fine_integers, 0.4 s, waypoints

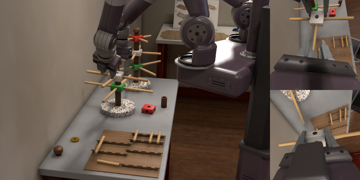R 480 95 255, -2 11 -99, -95 -33 -2, 57. L 417 227 311, 43 -50 -75, -90 -29 -33, 34. Base. Camera -474 1156 763, 58 -72 -38, -77 -63 1
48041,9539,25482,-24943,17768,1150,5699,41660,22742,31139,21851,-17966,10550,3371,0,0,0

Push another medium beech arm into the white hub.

48180,9751,25482,-29623,9023,1220,4704,41631,22700,31226,21852,-17960,10548,3371,13,4,1
